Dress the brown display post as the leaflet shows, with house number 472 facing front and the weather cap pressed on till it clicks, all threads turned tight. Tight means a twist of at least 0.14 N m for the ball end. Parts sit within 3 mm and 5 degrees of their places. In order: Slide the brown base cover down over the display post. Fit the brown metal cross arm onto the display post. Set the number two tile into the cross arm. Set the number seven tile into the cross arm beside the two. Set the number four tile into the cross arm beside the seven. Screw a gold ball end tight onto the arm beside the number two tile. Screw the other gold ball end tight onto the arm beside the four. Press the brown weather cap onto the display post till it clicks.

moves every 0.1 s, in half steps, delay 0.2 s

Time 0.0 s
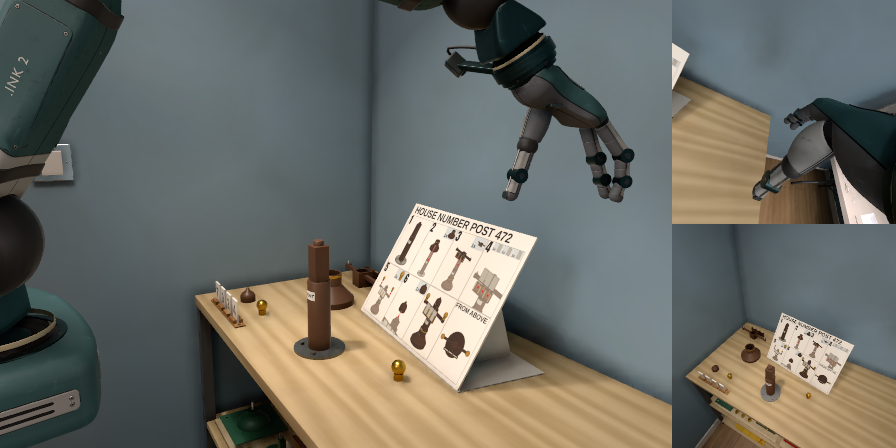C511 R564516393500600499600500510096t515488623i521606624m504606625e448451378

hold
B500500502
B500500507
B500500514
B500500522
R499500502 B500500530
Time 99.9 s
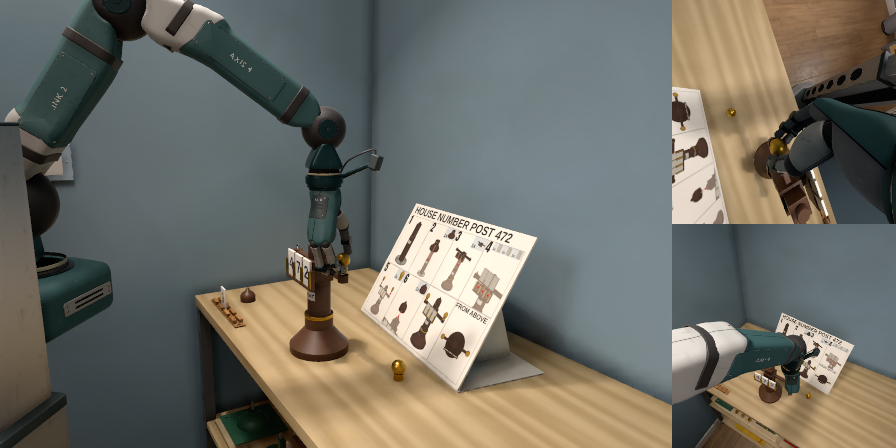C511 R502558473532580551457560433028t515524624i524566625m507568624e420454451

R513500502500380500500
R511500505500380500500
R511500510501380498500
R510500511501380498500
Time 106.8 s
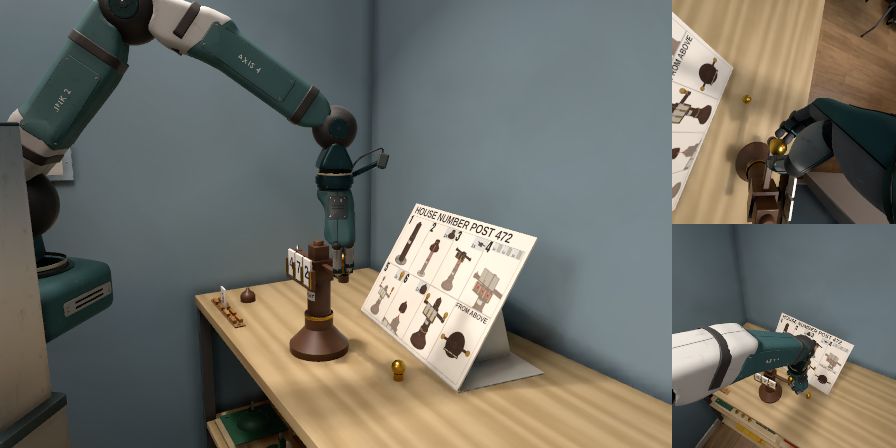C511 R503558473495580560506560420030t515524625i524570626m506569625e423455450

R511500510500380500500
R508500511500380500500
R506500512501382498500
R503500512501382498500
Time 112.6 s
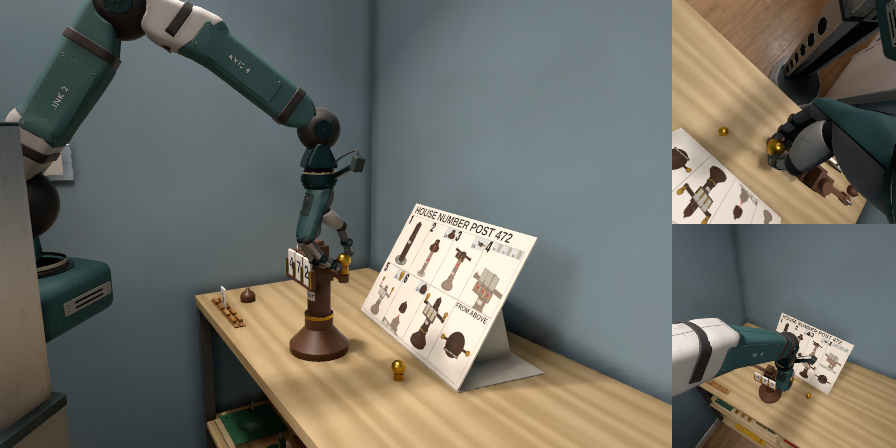C511 R501558474554580527429560464016t514527624i524560626m506557625e419453453

R504500497500492500500t504509498i499494498m500498499
R506500496500480500500t501502500i500498500m500499500
R508500493500460500500t500498500i500501500m500502500
R509500491500436500500t500496500i500503500m500504500
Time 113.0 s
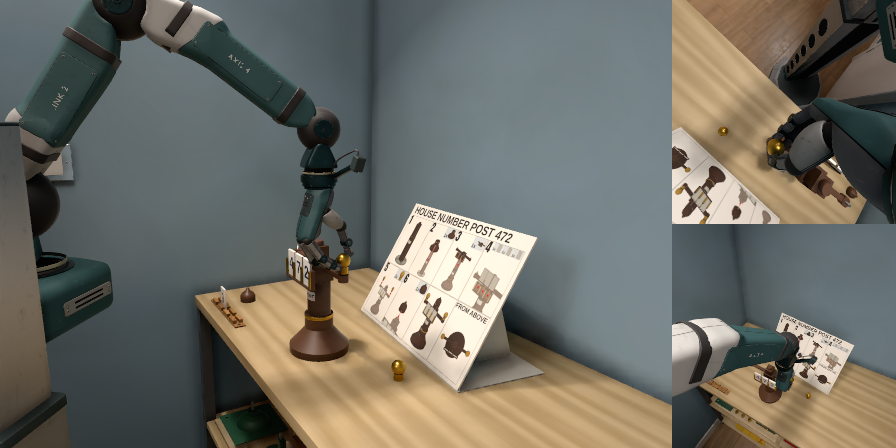C511 R501558474552580529430560461017t514527624i524561626m506557625e419453453

R511500490500410500500t500494500i500509500m500509500
R513500491501390498500t501495500i500510499m500513500
R515500492501380498500t501500500i500506499m501513500
R513500495500378500500t501503500i500501499m500505500
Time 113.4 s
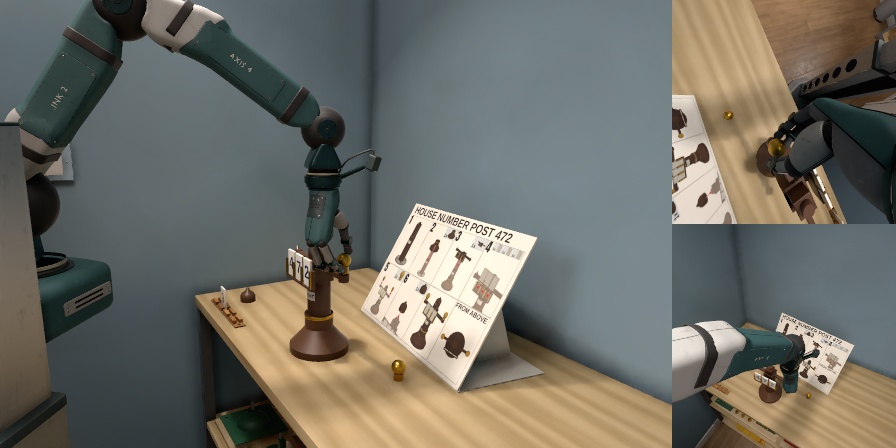C511 R502558473531580551457560432028t514522624i524567626m506563625e420454451

R513500502500380500500m500499500
R513500504500380500500i500499500
R513500506500380500500t500501500i500499500
R512500508501380498500
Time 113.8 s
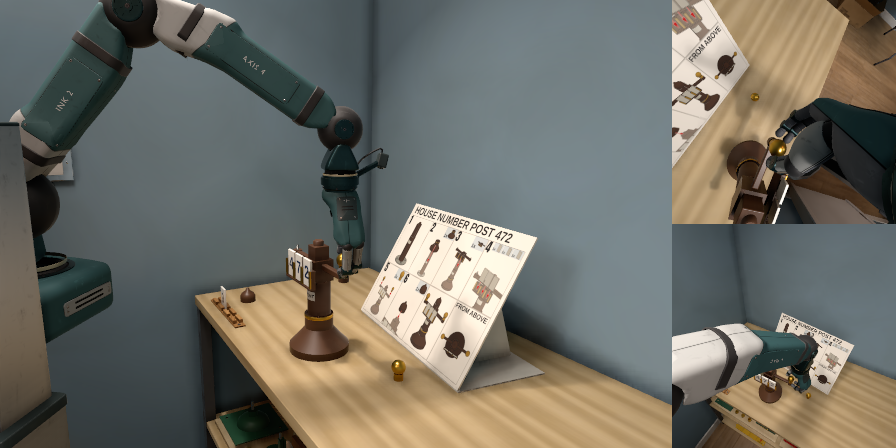C511 R503558473481580557525560424031t515523624i524570625m506570625e424456450

R508500511501382498500
R505500513500380500500
R502500514500380500500
R500500513500380500500
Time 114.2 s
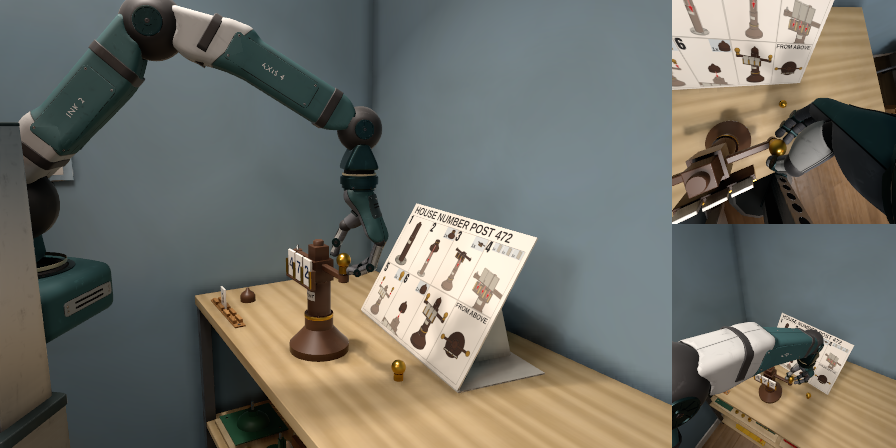C511 R504558473444580523574560470030t515524624i524570625m506569625e430461451

R498500514500382500500
R494498513500382500500
R490500511500380500500
R489500508500380500500
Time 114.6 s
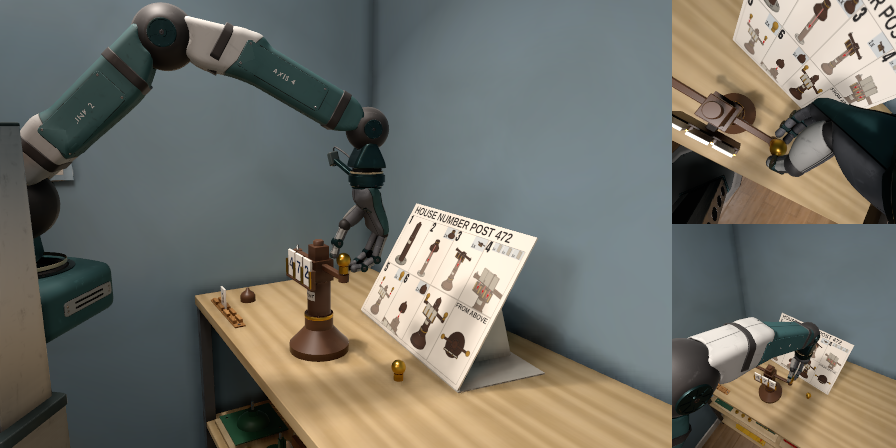C511 R504558474446580472571560537030t515524624i524569625m506569625e433464455

R488500506500382500500
R487500505500382500500
R486500502500380500500
R487500498500382500500
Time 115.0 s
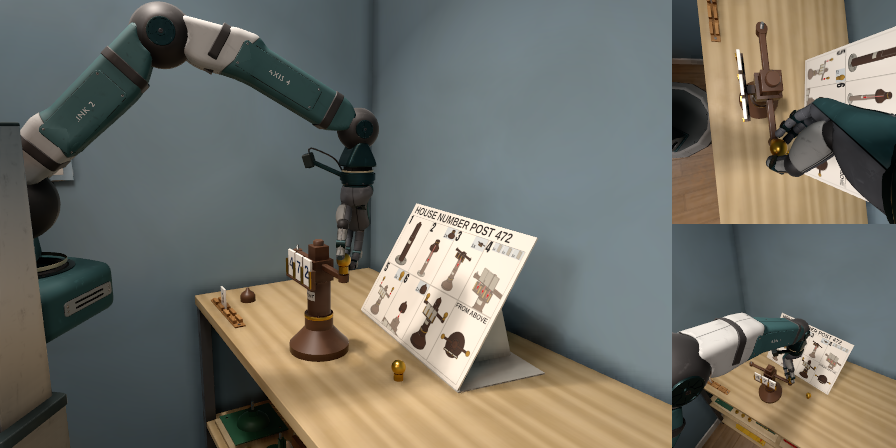C511 R503558475487580441518560578030t515524624i524569625m506569625e431463458

R491498496500400500500
R493498497499424502500
R495500497499456502500
R498500499500484500500
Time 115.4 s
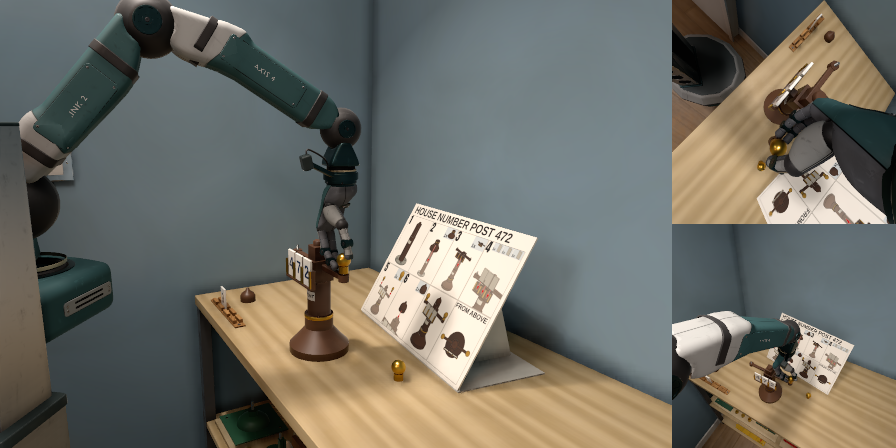C511 R502558475532580449458560568030t515524624i524569625m506569625e426459458

hold
hold
R499500502t500505500i500496500m500496500
R499500502500502500500
R499500502500504500500t500502500i500495500m500496500
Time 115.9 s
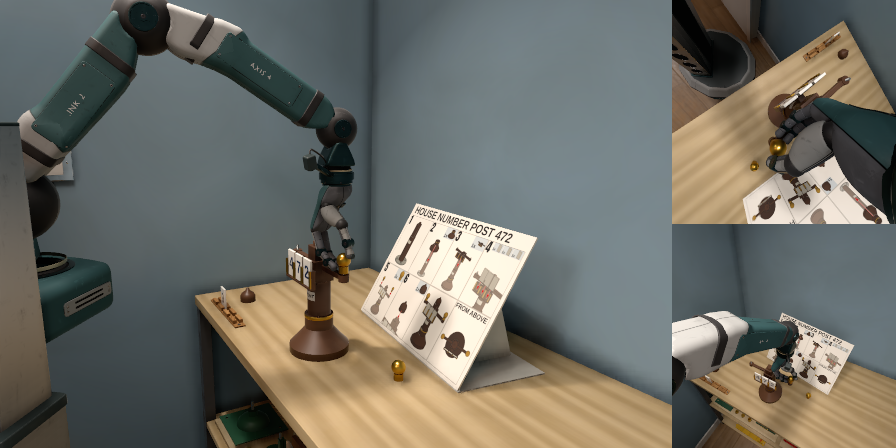C511 R502558475538580453450560562030t515524624i524569625m506569625e425458458

R500500500500506500500t500499499i500495500m500496500
R502500501500510500500i500495500m500496500
R502500501500518500500i500495500m500496500
R505500503500540500500i500495500m500501500
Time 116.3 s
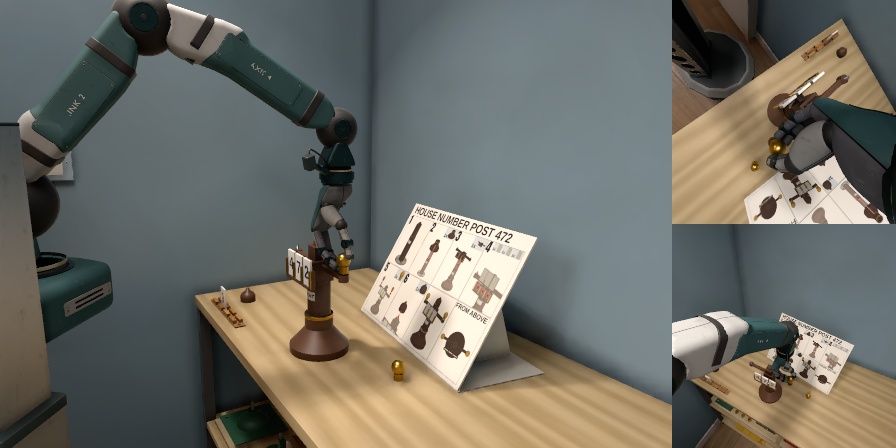C511 R502558475537580452451560563023t515525625i524564625m506564625e425458458

R507500503500562500500i500499500m500499500
R513500502500588500500t501505500i499498499m500497499
R513500500500608500500t501508499i499497498m500495498
R514500498500616500500t501509498i499496498m500495498
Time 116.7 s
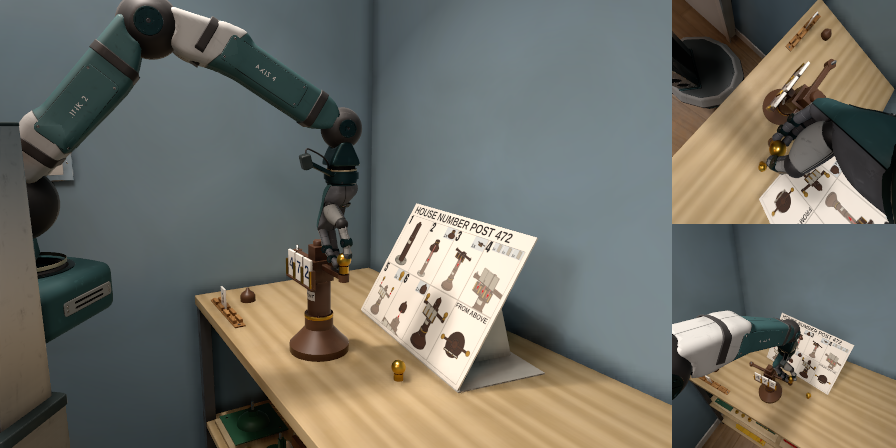C511 R502558475522580444470560574022t515524624i524560626m506564625e427460458

R514502494500618500500t501510498i499494498m500494498
R512502493500620500500t501511498m500493498
R510500489500620500500t501511498i499493499
R506500487500618500500t502513497i499494498
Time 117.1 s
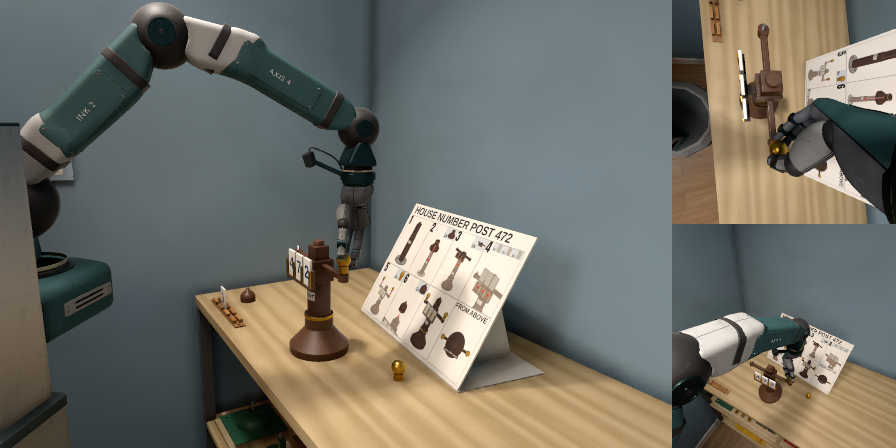C511 R503558475475580445533560573020t515526624i524560625m506563625e432464458

R504500487501618498500
R502502486501618498500
R500500487500618500500
R497500488500618500500
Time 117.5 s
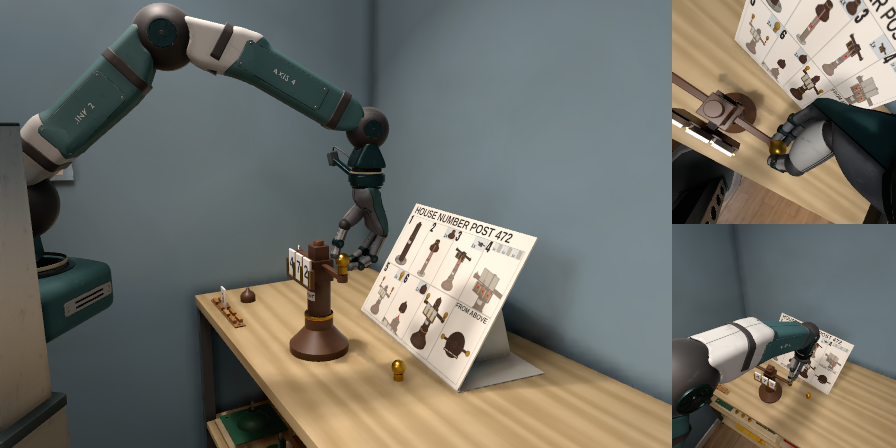C511 R504558474442580483577560522019t515526624i524559625m507562626e433464454

R493500488500618500500
R489500490500620500500
R487500494500618500500
R487502496500618500500
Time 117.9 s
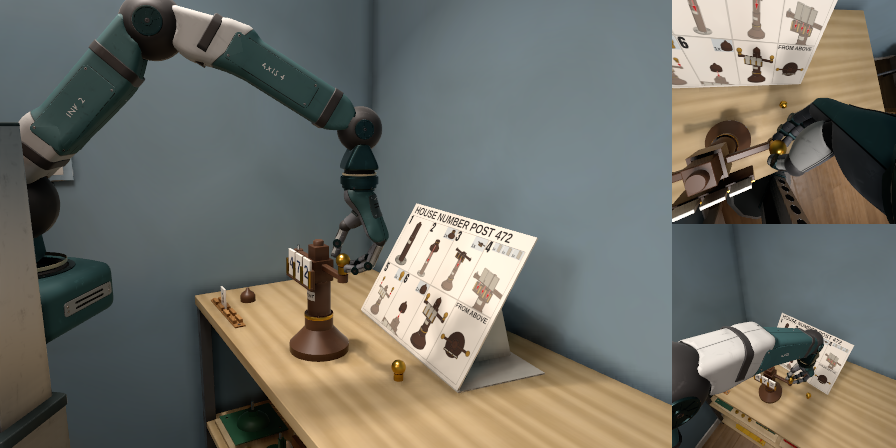C511 R504558473450580533567560456019t515527624i524559625m506563626e430460451

R485502499500618500500
R485500504499620502500
R486500506499618502500
R487502509500618500500m499492497
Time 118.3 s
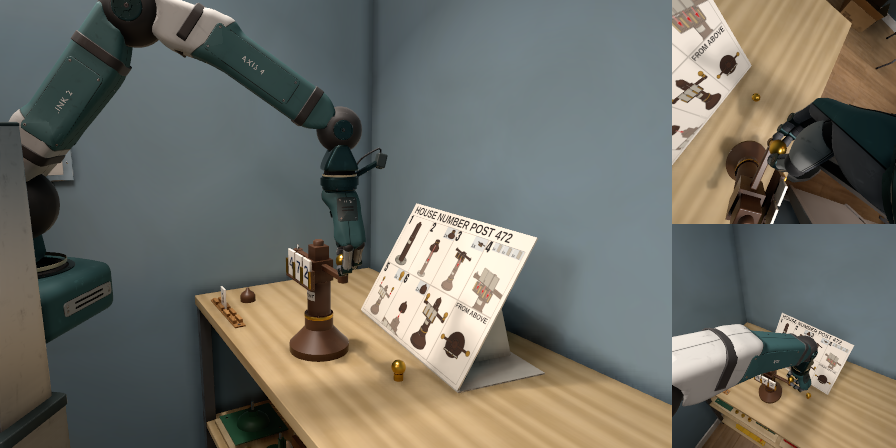C511 R503558472493580560511560421019t515527624i524560625m506563626e423456450

R489502510500616500500
R492502512500600500500
R495502511499578502500
R497500507499544502500
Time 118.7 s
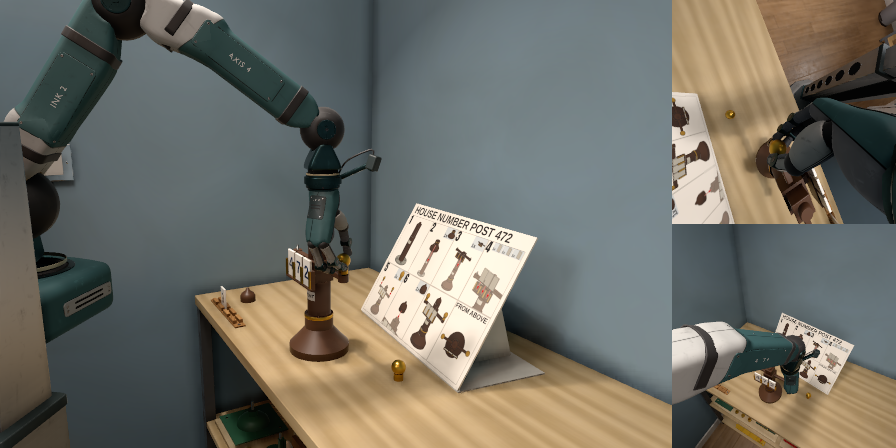C511 R502558473540580545447561440019t515527624i524560625m506562626e419453451

R500502504500516500500
hold
hold
R502500501500492500500t500509498i499495499m500495498
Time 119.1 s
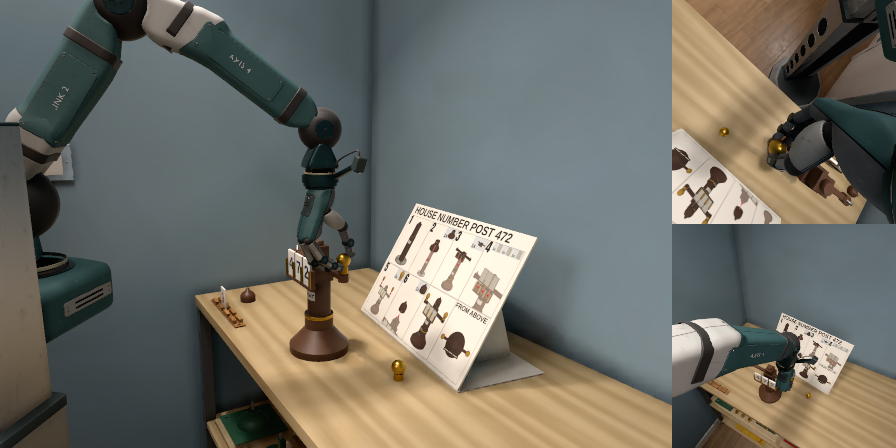C511 R502558473553580527429560464019t516527624i524560625m506562625e419453453

R502500501500480500500t500503499i500498499m500498499
R504500497500460500500t500499500i500501500m500501500
R504500495500438500500t500497500i500503500m500504500
R508500493500412500500t499496500i500504500m500506500
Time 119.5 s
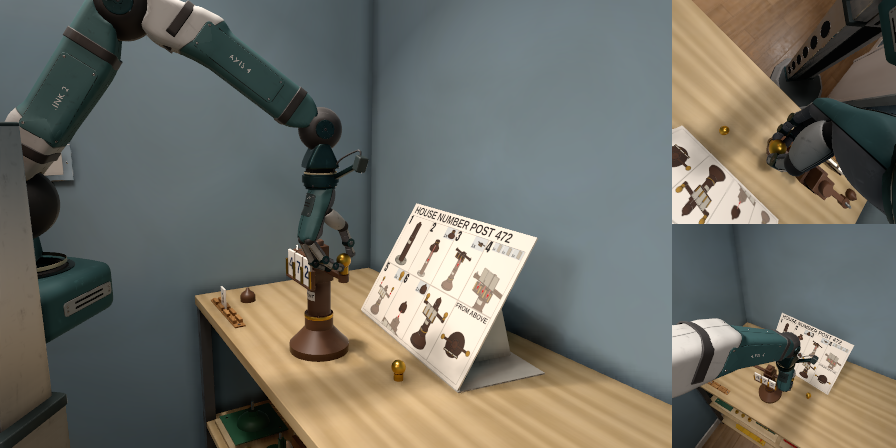C511 R502558473552580531431560459019t516526624i525560625m506561625e419453453

R511500492500392500500
R512500494501382498500t499500500i500505500m500504500
R512500497501380498500t500502500i499505500
R513500500500380500500t500502500m501502500
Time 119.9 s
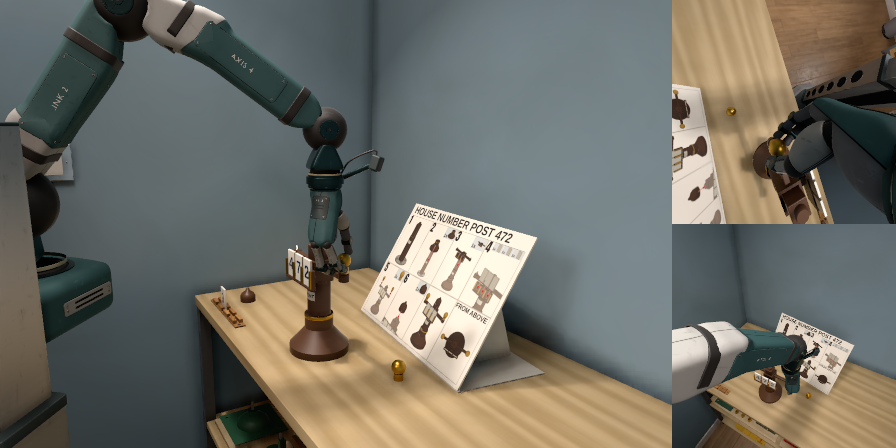C511 R502558473525580554466560428027t516523624i525564625m506566625e421454451

R514500502500380500500
R513500506500380500500
R511500510501380498500
R508500511501380498500
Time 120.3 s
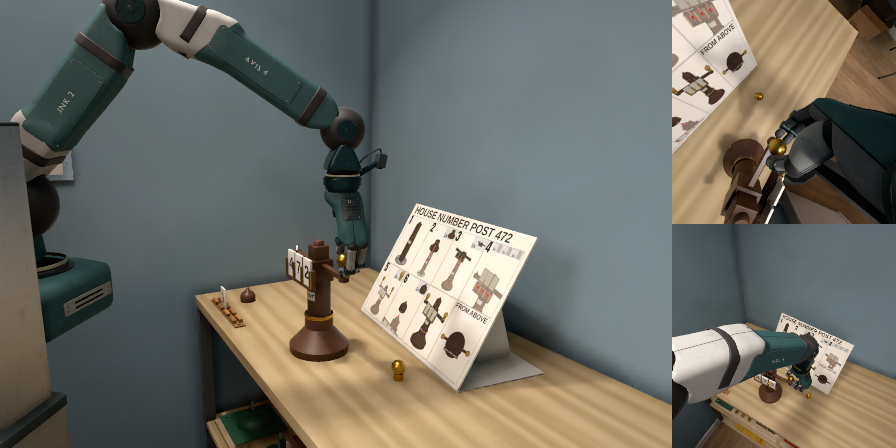C511 R503558473475580555533560427029t516524624i524569625m506569625e426458450

R506500512500382500500
R503500512500382500500
R500500513500380500500
R498500514500380500500
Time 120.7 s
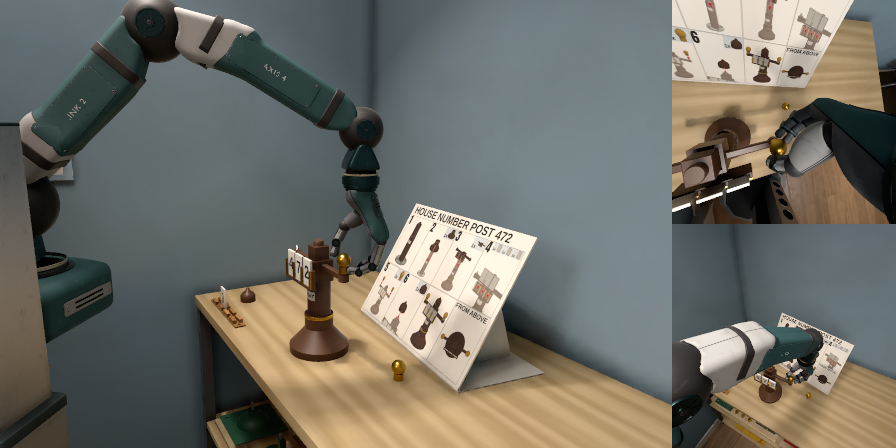C511 R504558474442580516577560478029t516524624i524569625m507569625e431462452

R494498513500380500500
R490500511500382500500
R489500510500382500500
R488500507500380500500
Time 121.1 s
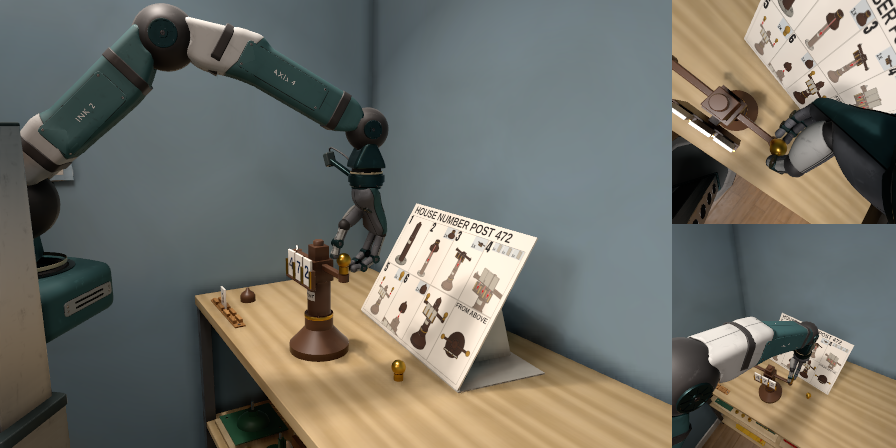C511 R504558474450580466566560545029t516524624i524569625m507569625e433464456

R487500505500380500500
R487500500500380500500
R487498498500384500500
R490498497500400500500
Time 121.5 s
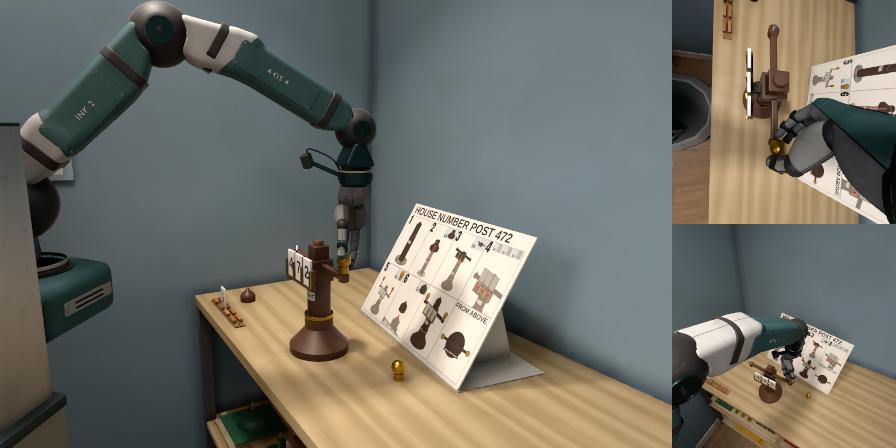C511 R503558475494580440509560579029t516524624i524569625m507569625e430462458

R493500497499424502500
R495500497499456502500
R498500499
hold
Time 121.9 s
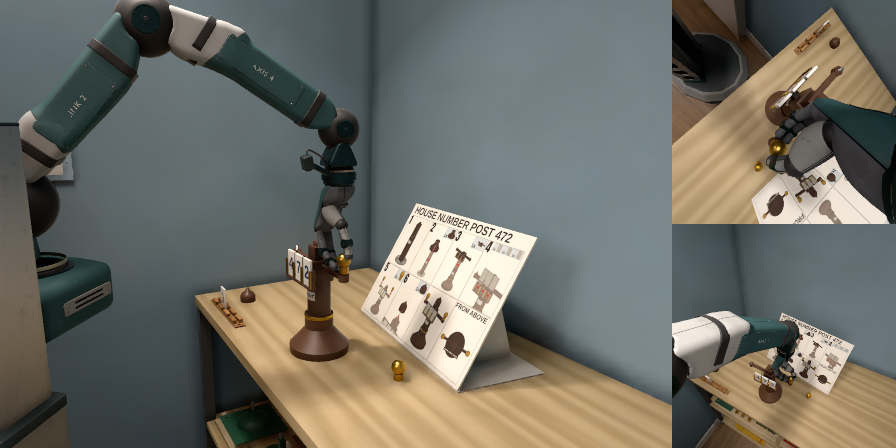C511 R502558475535580451454560565029t516524624i524569625m507569625e425459458

R500500500500500500500
hold
R500500500
Rt500505500i500496500m500496500
R502500501500502500500
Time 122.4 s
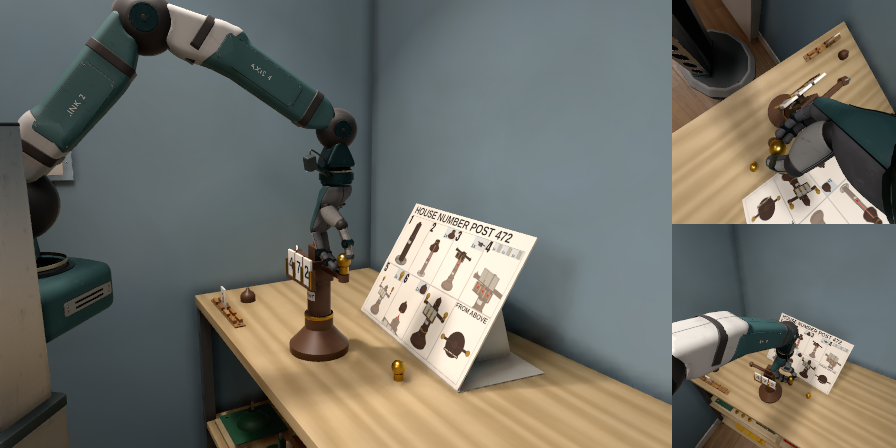C511 R502558475538580453449560562030t516524624i524569625m507569625e425458458

Rt499499500i500496500m500496500
R500500500500504500500i500496500m500496500
R500500500500506500500i500496500m500496500
R502498501500510500500i500496500m500498500
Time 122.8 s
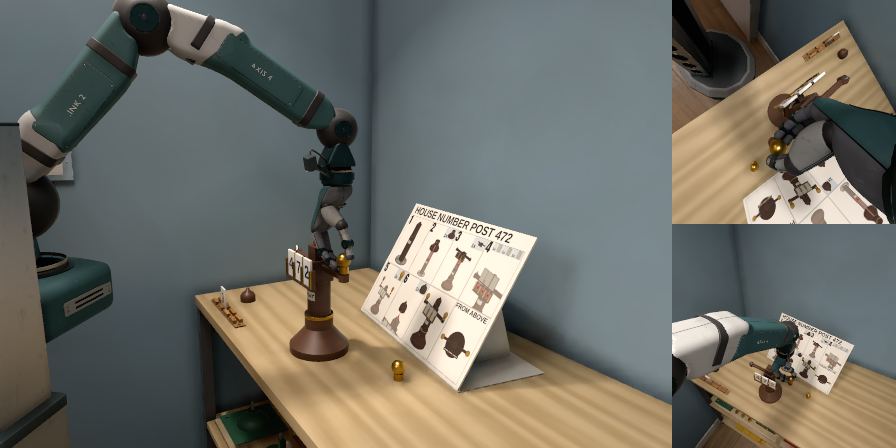C511 R502558475538580453450560562024t515525624i524565625m506565625e425458458

R502498501500518500500i500495500m500501500
R505500503500540500500t500502500i500499500m500499500
R508500502500562500500t501507499i499498499m500496499
R511500501500588500500t501509498i499497498m500495498
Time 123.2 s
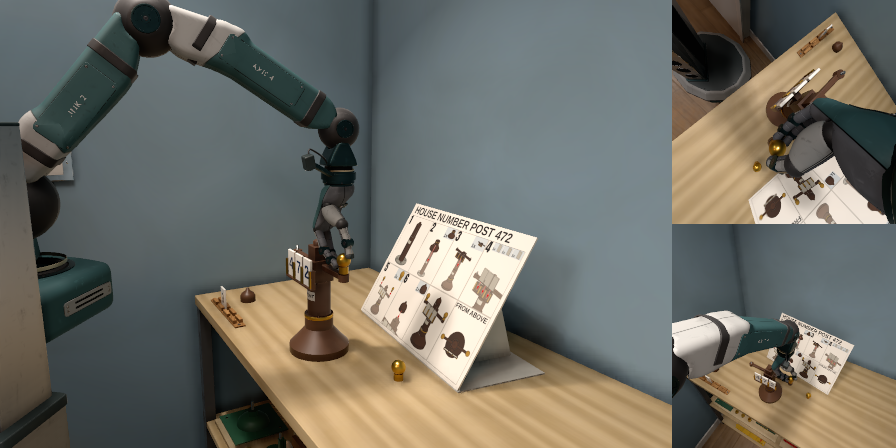C511 R502558475532580449457560567023t515524624i524561626m507563625e426459458

R513502500500608500500t501510498i499495499m500494498
R514502498500616500500t501511498i499495499m499493498
R513502495500618500500m499493498
R512502493500618500500t502513497i499495498
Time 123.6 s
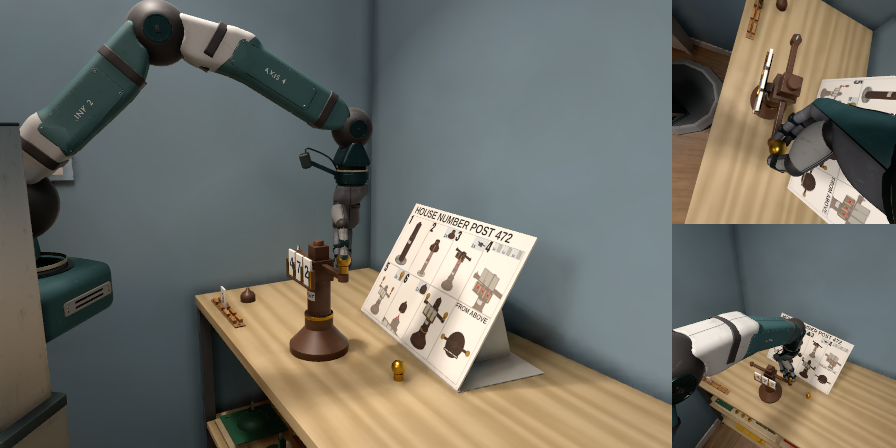C511 R503558475500580440500560580020t515526624i524560625m507563625e430462458

R511500487500620500500m500493497
R509500486501620498500
R504500487501618498500
R502500486500618500500
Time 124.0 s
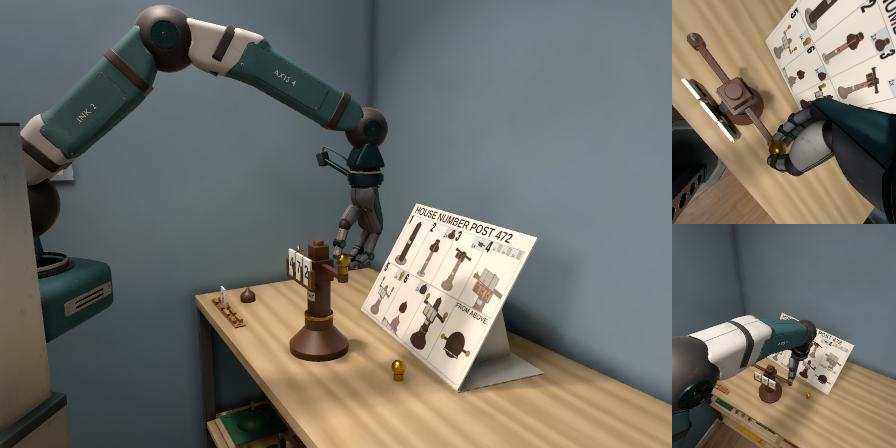C511 R504558474450580466566561545020t515526624i524560625m506562625e433465456

R500500487500618500500
R497500488500620500500
R493500488500620500500
R489500490500618500500
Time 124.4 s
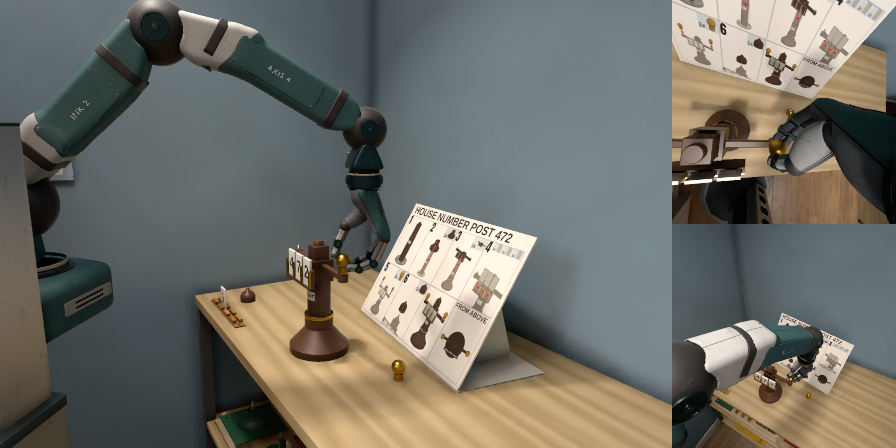C511 R504558473442580515577560480019t514527624i524560625m507562625e432463452

R488500492500618500500
R487500496500618500500
R487500498500618500500
R486500502499618502500
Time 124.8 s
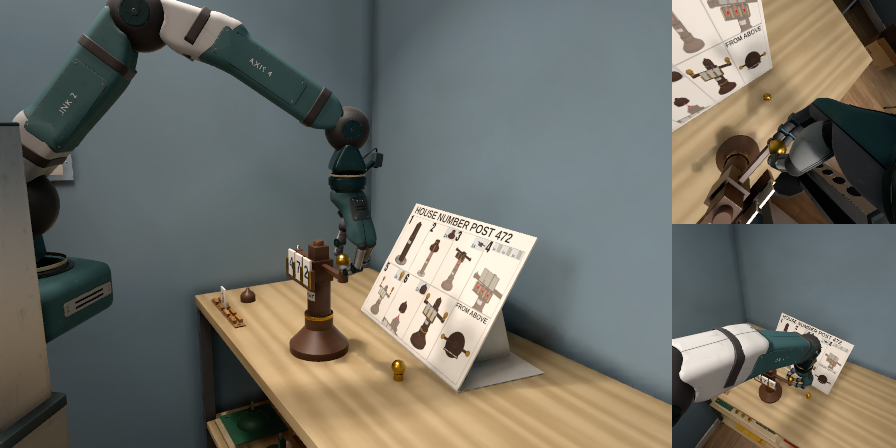C511 R503558473474580554535560428019t515527624i524560625m507563625e427458450

R487500505499618502500
R488500507500620500500
R489500510500616500500
R490500511500600500500
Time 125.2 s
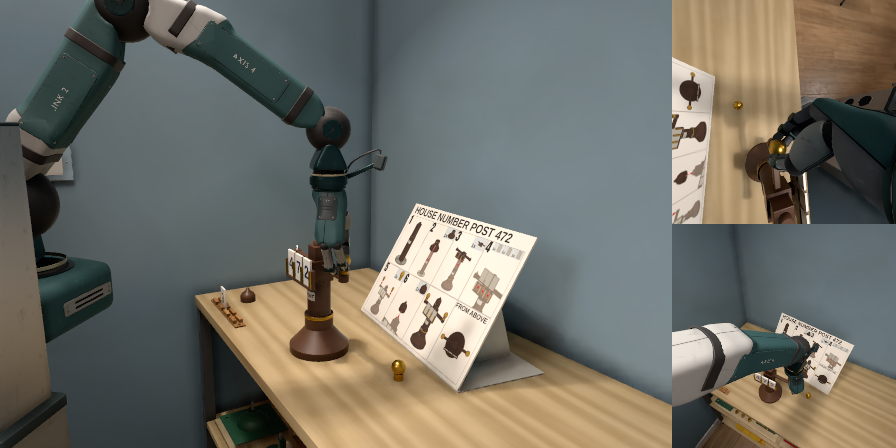C511 R502558473524580555468560427019t515527624i524560625m507563625e421454450

R496502509499578502500
R497502505500544500500
R499502502500516500500
hold
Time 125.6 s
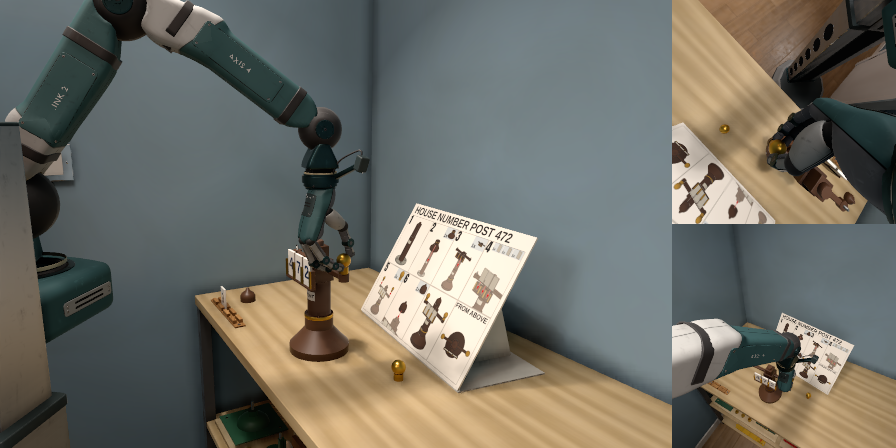C511 R502558473553580529430560462019t515527624i524560625m507563625e419453453

hold
R502500501500492500500t501509498i499496499m500495498
R503500499500482500500t500503500i500499500m500498500
R504500497500462500500t500499500i500501500m500501500
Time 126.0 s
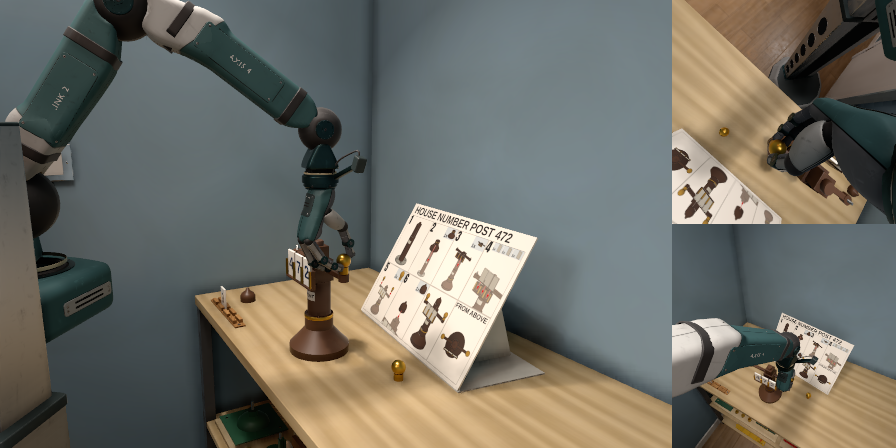C511 R502558473553580527429560464019t515527624i524560625m507562625e419453453

R505500494500440500500t500497500i500503500m500504500
R508500493500414500500t500496500i500504500m500505500
R510500494501396498500m500504500
R512500494501386498500t499500500i500505500m500503500
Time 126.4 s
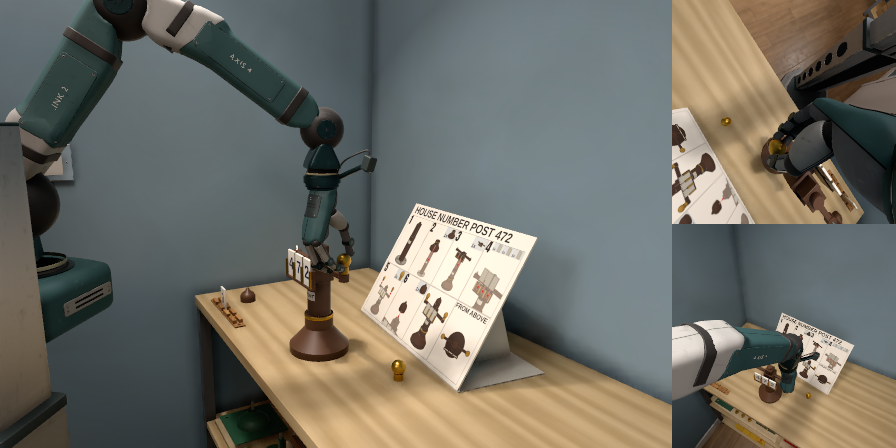C511 R502558473541580544445560442024t515525624i524563625m507565625e419454452

R513500495500384500500t500501500m500502500
R513500500500384500500i500503500m500502500
R513500502500386500500t500501500
R511500505500386500500
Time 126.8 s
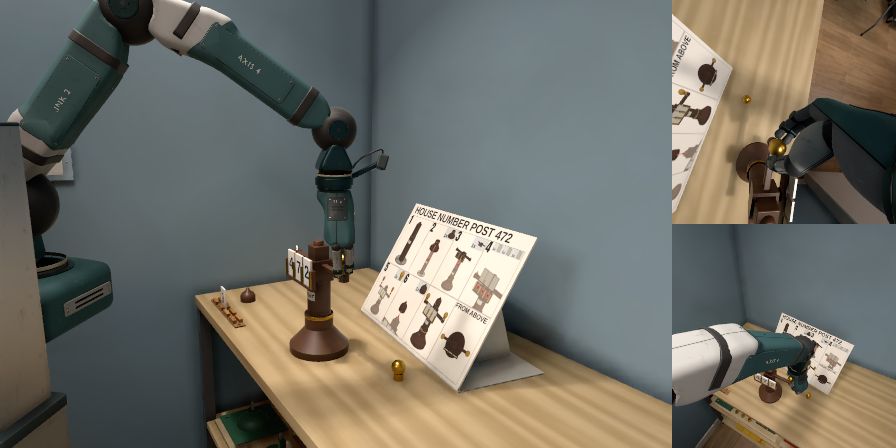C511 R503558473496580560505560420030t515523624i524568625m507569625e423455450

R510500507501384498500
R508500511501384498500
R507500512500384500500
R505500513500384500500
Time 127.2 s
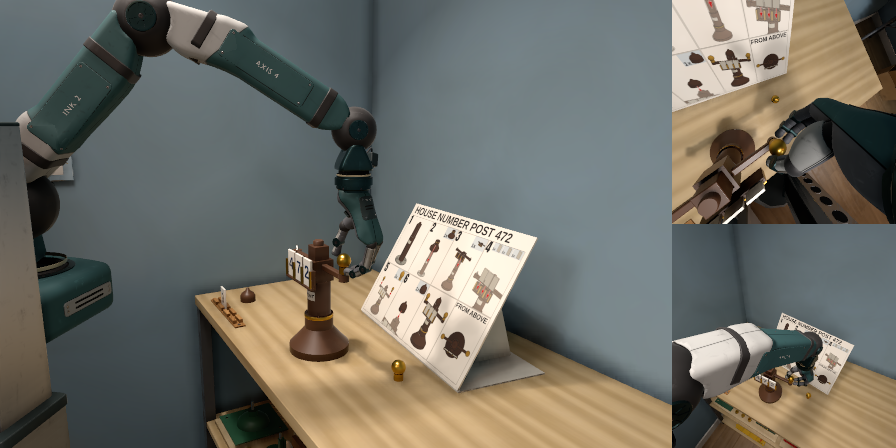C511 R504558473453580537562560450030t515524624i524569625m507569625e429460451

R501500512500386500500
R498500513500386500500
R496500513500386500500
R494500513500384500500
